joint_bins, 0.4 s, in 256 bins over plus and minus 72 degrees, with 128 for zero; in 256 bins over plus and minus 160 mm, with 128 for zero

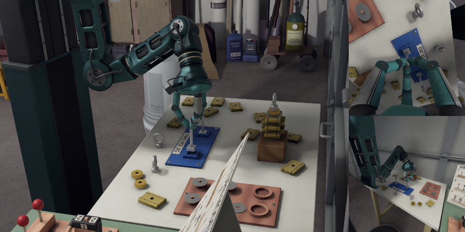R joints -19 -5 128 -37 -101 -135, 357 20 106, -3 -5 -100, -74 67 -1, 2, tips 0 -8 151, 10 6 152, -7 4 151. Torso joints 729. Base. Camera 904 -974 647, -47 78 -42, 87 50 -5

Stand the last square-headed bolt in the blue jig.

119 136 113 116 121 127 0 128 128 128 128 128 128 128 128 128 128 128 128 128
